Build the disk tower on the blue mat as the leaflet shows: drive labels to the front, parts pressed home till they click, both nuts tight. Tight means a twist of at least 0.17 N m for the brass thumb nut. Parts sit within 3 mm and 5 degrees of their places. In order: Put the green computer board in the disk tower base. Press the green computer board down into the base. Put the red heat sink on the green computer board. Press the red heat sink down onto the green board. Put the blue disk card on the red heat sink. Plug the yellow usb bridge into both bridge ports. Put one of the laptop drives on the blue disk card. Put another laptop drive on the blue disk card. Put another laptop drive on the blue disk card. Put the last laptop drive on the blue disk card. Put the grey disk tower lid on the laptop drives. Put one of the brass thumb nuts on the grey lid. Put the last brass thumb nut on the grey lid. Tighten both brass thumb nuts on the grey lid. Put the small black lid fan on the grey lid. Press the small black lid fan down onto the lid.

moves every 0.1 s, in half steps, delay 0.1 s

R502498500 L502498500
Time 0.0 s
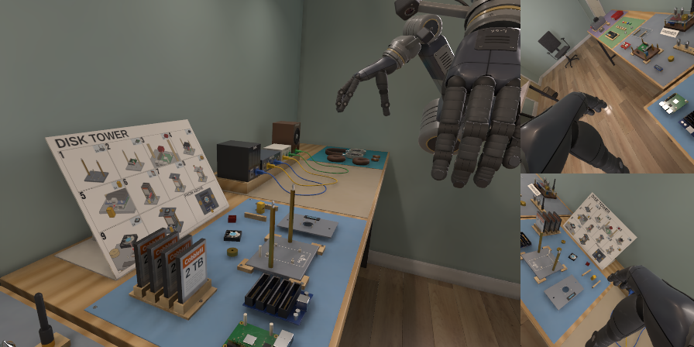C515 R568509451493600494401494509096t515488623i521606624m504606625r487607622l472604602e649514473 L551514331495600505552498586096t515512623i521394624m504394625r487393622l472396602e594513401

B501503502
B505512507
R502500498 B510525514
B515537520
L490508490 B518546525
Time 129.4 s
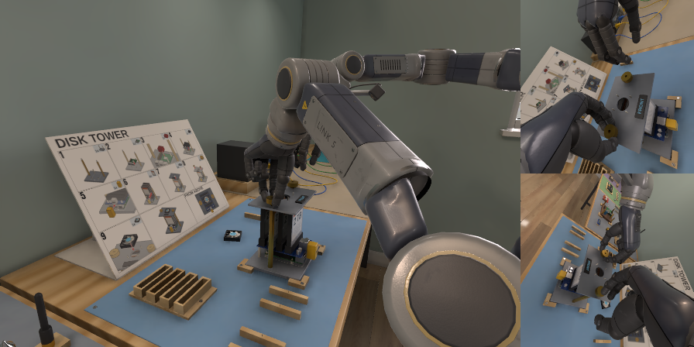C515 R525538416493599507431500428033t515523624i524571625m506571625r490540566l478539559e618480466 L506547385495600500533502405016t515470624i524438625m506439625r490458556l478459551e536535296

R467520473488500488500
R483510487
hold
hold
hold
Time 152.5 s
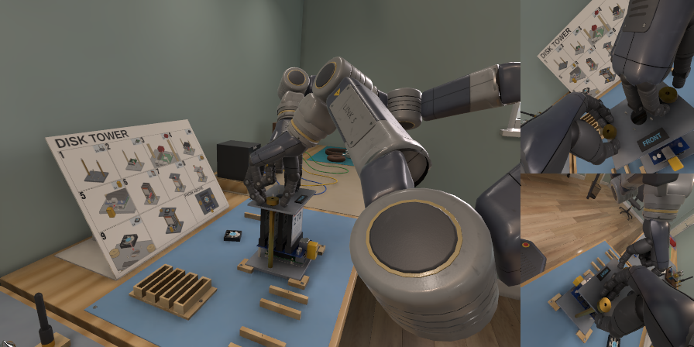C515 R519547411501600500493500400029t515524625i524569625m506568625r490540566l479539560e591507448 L506548385501600500594499467027t516474624i524432625m506432625r490458557l478458551e532529304

R502498498500452500500t500506500i500495500m500495500 L504500497498448500500t499496500i500505500m500504500e501488549
Rt500500499i500495500m500495500 L504498499498476500500t499501500i500505500m500504500
Ri500497500m500495500 L502498500i500505500m500499500
R502498500502500500500t500505499i500499499m500499499 Lt500497499i500501499m500501499
Rt501513498i499496499m500497498r500500498l500500498 Lt501489498i499504498m500504498r500500499l500499499
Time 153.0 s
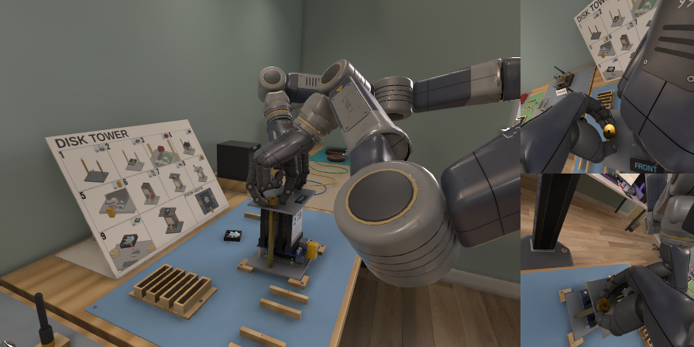C515 R519547411501600499531499405020t515527624i524562626m506562626r490540566l479539560e582502440 L506548385500600500600500508020t515473624i524438626m506436625r490459566l479461559e532527315

Rt501519495i499493497m500493496r500500497l500500497 Lt501486497i499505498m500506498r500500497l501500497
R504500499500510502500t502520494i498491497m500491496r500500497 L502500500500510500500t501489497l501499497
R504500499500530502500i498490497m499490496r500500497l501500497 L502498498500532500500t501489497i499506498r500500497
R504500499500556500500r500500497e544520543 L502498498500558500500t501488497m500506498r500500497l501500498
R502500500500582500500r500500497l501501498 L502500500500586500500l500500498
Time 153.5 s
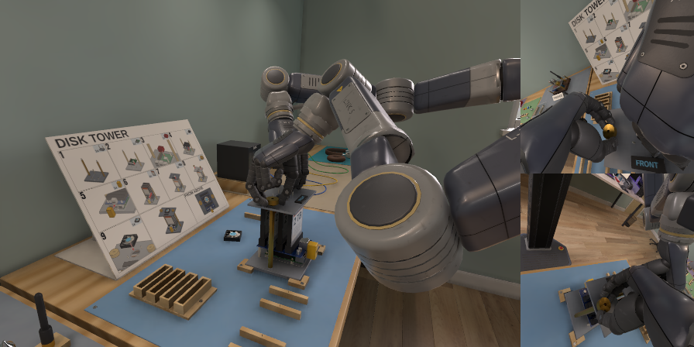C515 R519547411500600500521500402017t515531624i524562625m506562625r490540563l479539557e584504442 L506548385500600500600500497017t515470624i524438625m506437625r490459562l479460556e532527312

R502500500500596500500r500500497l500500498 L502500500502602500500t501487496i499506498r500500497l500500498e497506415
R502500500500602500500 L502500498502608500500t501486496l500500498
R502500500500604500500r500501497l500500498e570520538 L502500498500608500500t501484495i499507498m499507497r500499497l500499498
R502500500500600500500 L502500500500606500500t501484495i499508498l500499498
R504500497500598500500e538532505 L502498500502604500500r500499498
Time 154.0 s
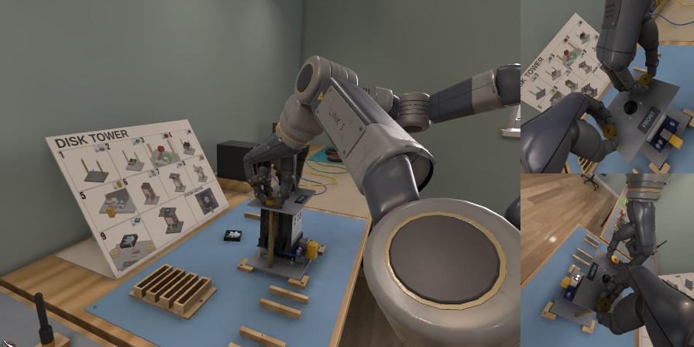C515 R519547411501600501439501421016t515531624i524562625m505562625r490540558l479539553e604511456 L507548385500600499558499419017t515470624i524438625m506438625r490459559l479460553e531528293

R502500498500596500500r499501499l500501499e517540491 L500498500502602498500r500499498l500499499
R502500500500596500500 L500500500502600500500
R502500500500596500500 L502500500502602500500
R502500500500598500500r500502499l500501499 L502498500500604500500
R502498500502602500500e439498464 L502500500500606500500t499484495r499499500
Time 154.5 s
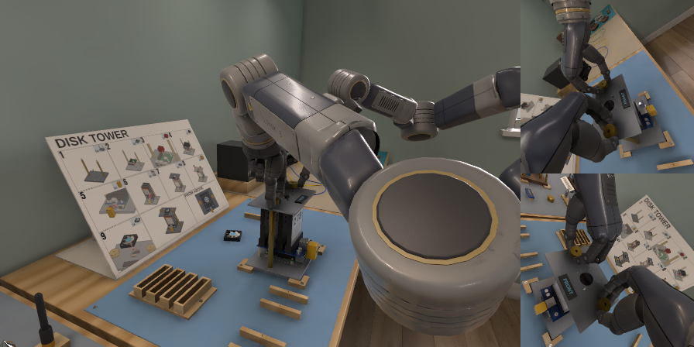C515 R519547411501600500400501499016t515531624i524562625m505562625r490541557l479540552e608517455 L506548385500600500467500406016t516470624i524438625m506438624r490458556l478459551e527521296

R502498500502600500500t502514496i499493498m500493497r500501499 L502498500500606500500t499488496i499507498m500505498
R500498500502584500500t500505499i500497499m500498499r500499500 L504498499500588500500t500496499i499502499m500502499r500500499
R502498500502558500500t500499500i500501500m500501500l500499501e453494464 L504498501500560500500t500501500i500499500m500499500r501501500
R502498500502512498500t500498500i500503500m500502500r500499501 L504498499498512500500t500502500i500498500m500498500
R502500500500466498500t501498500i500504500m500503500 L504498499498466500500t499503500i500497500m500497500
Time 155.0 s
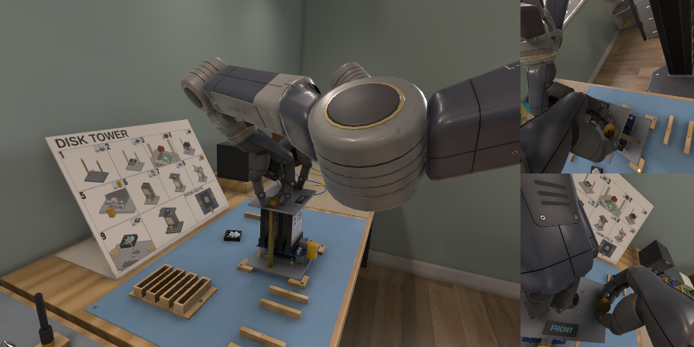C515 R519547411500600500429500571020t514528625i524563626m505563625r490542556l478541551e593517445 L506548385501600501408501461019t517471624i524436625m506437624r490458556l478458551e524508317

R502500500500430498500t501497500i500504500m500504500e550500540 L504500497498426500500t499503500i500497500m500496500e501540427
R504500499500408500500t500497499i500504500m500505500r500499502l501499502 L504500497498402500500
R504498497500400500500r500499506l501499505e562498542 L504500497498396500500i500498500r500500502l500501501
R504498497498400500500t500499500m501502500 L504498499500396500500i500498500r500501502
R500498502498402500500r500500503e531482525 L502500500500398500500i500498500l500500501
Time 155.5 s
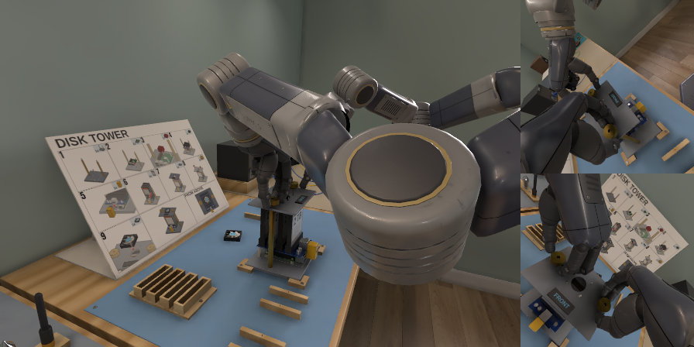C515 R519547411501600501401501514029t515525624i524568625m505568625r490540559l478539554e605517454 L506548385500600499453499412026t516474624i524433625m506433624r491458557l478459551e526518299

R500498502498404500500r500500502l500500502 L504500499500400500500m500499500r499501502l500500502
R500498502498406500500r500500502 L504500499500402500500t499500500r499500503l501501504e525542491
R500498500498406500500r500500502l500500502 L502500500500400500500i499499500r500500503l501502503
R500498500498404500500r500500502 L502500500500398500500l501501502
R502500498498400500500r500500502l501500501e436476469 L500500500498394500500r500500502l500500501
